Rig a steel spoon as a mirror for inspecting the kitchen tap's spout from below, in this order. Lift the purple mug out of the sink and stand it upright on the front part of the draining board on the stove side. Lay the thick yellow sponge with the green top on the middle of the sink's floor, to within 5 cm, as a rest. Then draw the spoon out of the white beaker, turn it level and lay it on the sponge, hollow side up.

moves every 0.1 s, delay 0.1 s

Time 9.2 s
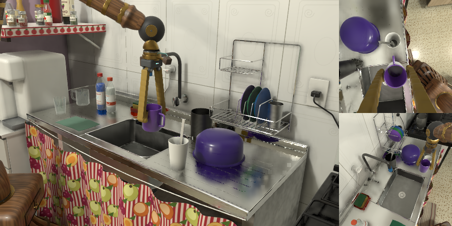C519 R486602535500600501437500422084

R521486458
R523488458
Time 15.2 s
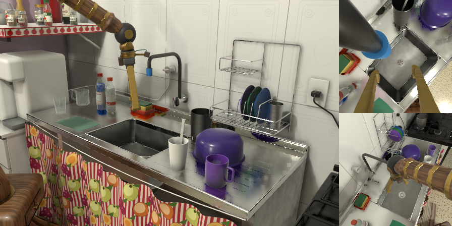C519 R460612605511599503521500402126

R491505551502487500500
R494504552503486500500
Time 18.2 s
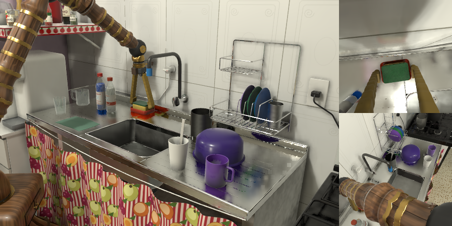C519 R463636681506600507579500439119

hold
hold
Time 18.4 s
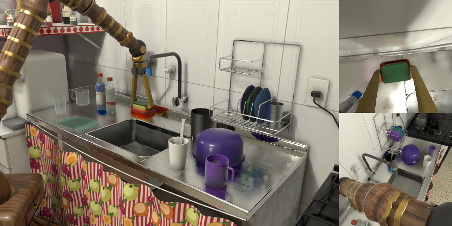C519 R463636681505600507579500439104

hold
hold
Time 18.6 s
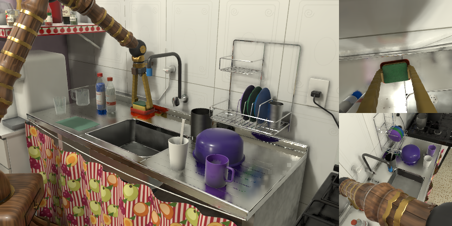C519 R463636681506600507579500439088

hold
hold
R500497500
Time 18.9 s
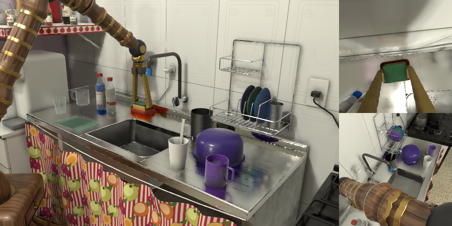C519 R463636681506600507579500439084

R500491500
R499482499
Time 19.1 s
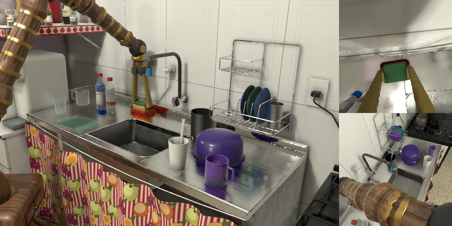C519 R463635681505600507579500439084

R497472497
R496470495
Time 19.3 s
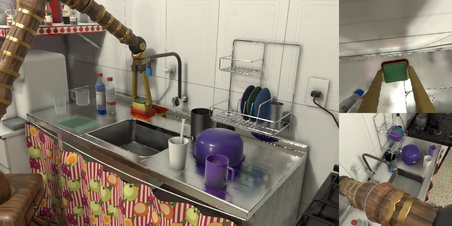C519 R462631681506600507579500439084

R496476494
R497487496
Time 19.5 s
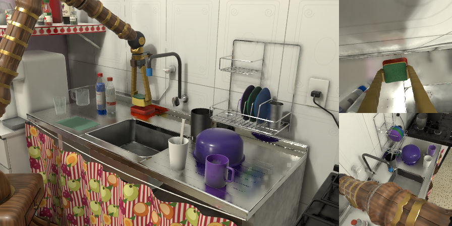C519 R461624679506600507579500439084

R499494499
R500499500500500500497
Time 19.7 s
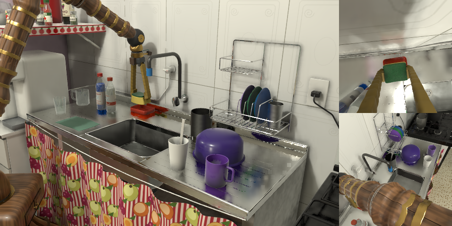C519 R461622679506600507579500439084

R500500500500500500496
R500499500500500500509
hold
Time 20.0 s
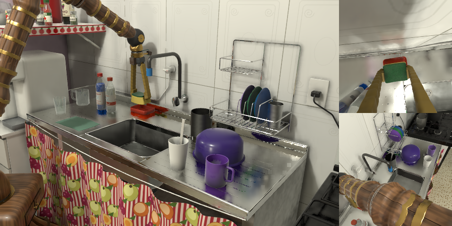C519 R461622679506600507579500439084

hold
hold
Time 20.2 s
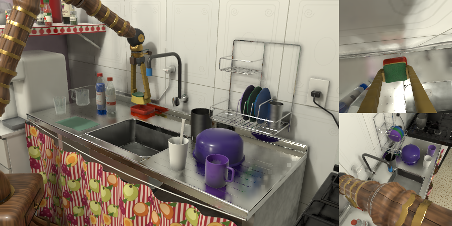C519 R461622679506600507579500439080

hold
hold
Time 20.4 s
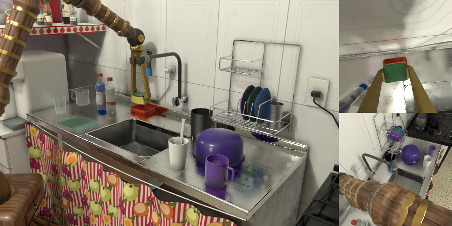C519 R461622679506600507579500439083

hold
R498500494
R497500487
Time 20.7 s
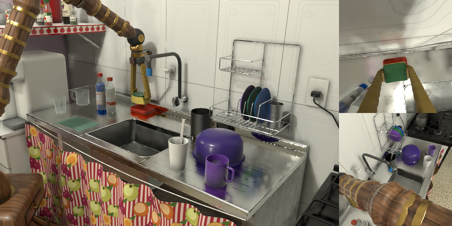C519 R461622679506600507579500439083

R496500477
R495502467499501499500
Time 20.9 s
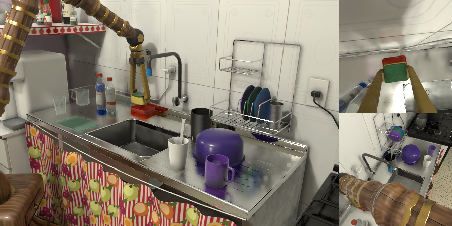C519 R460622676506600507579500439083

R496504459
R498507453498500499500
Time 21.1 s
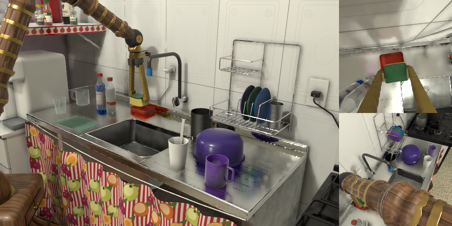C519 R459622669506600507579499438083

R498510451498500499500
R498512452498501499500
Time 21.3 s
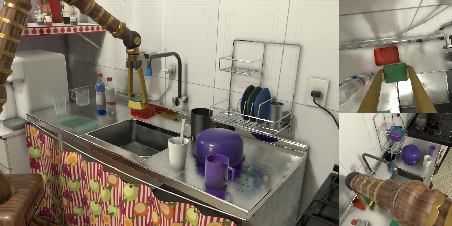C519 R459624658507600506579498438083

R498516453498501499500
R498519454498500498500
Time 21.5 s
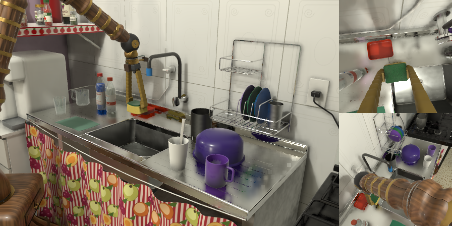C519 R458627648508600506578497438083

R497523456498501498500
R498525458498501498500
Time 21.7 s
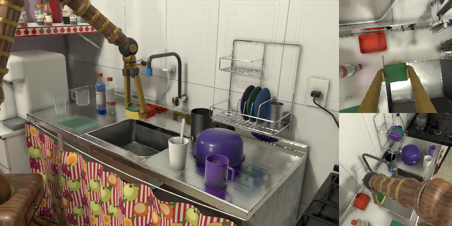C519 R458631637509599505578496438083

R499528459
R499530460498501499500
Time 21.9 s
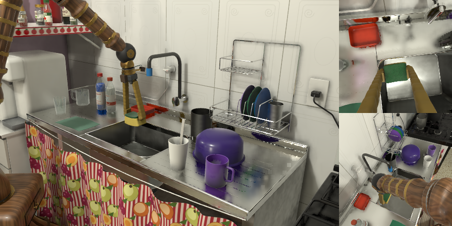C519 R458636630510599505578495437083

R501532461497501498500
R502532462
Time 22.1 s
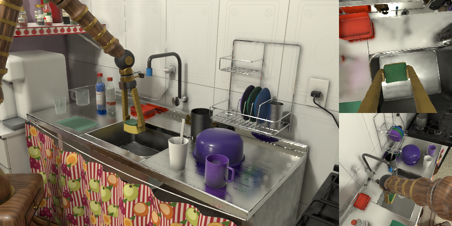C519 R457644619511599504577494437083

R502533464498500498500
R503534467
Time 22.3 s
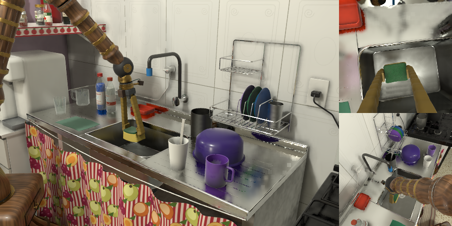C519 R458651610512599503577493437083

R503533474498501499500
R503530481498501499500
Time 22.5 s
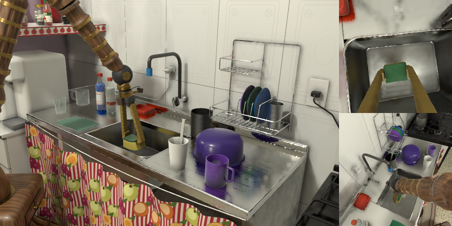C519 R458659603513599503577492437083

R502523488
R501517494499500499500
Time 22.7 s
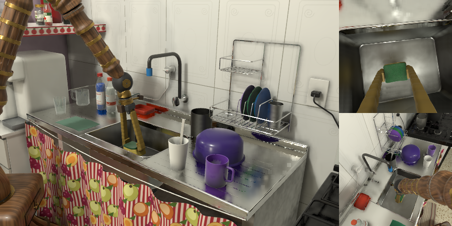C519 R459666598513599502576491436083

R500510498
R499506500499500499536
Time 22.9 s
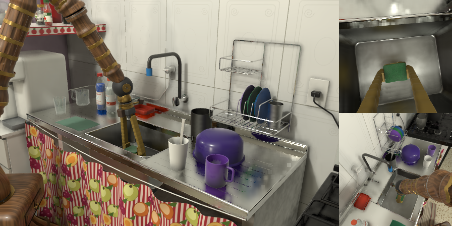C519 R459670597514599501576490436083

hold
R500501500500500500500
